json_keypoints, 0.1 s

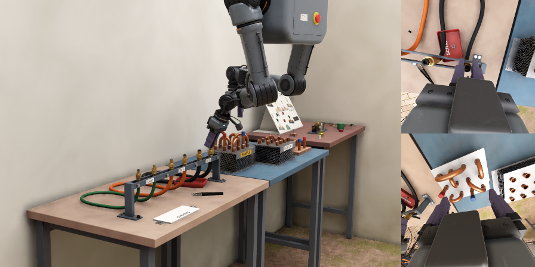R 476 -327 254, 0 0 -100, 0 -100 0, 94. L 357 15 174, 42 7 -91, 15 -99 -1, 20. Base. Camera -1073 1828 592, 62 -76 -16, -77 -63 1
{"right": {"points": [475.5, -327.0, 374.3, 475.6, -270.1, 254.3, 475.6, -384.1, 254.3]}, "left": {"points": [307.2, 5.9, 283.0, 360.1, -5.2, 174.0, 354.0, 34.3, 174.3]}, "base": [0.0, 0.0, 0.000]}

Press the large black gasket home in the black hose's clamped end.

{"right": {"points": [475.5, -327.0, 374.3, 475.6, -270.0, 254.3, 475.6, -384.0, 254.3]}, "left": {"points": [307.1, 5.9, 293.0, 360.1, -5.2, 184.0, 353.9, 34.3, 184.3]}, "base": [-0.3, 0.2, 0.000]}
